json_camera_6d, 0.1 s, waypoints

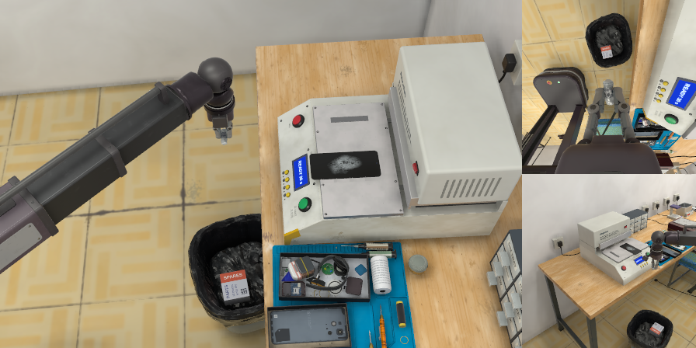R -87 -95 1453, 4 56 83, 100 -4 -2, 12. Camera 2067, -5 -55 -84
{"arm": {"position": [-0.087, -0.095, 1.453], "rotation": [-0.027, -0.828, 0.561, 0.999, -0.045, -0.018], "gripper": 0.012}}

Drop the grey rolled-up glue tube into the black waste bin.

{"arm": {"position": [-0.087, -0.090, 1.461], "rotation": [-0.026, -0.828, 0.561, 0.999, -0.044, -0.018], "gripper": 0.002}}
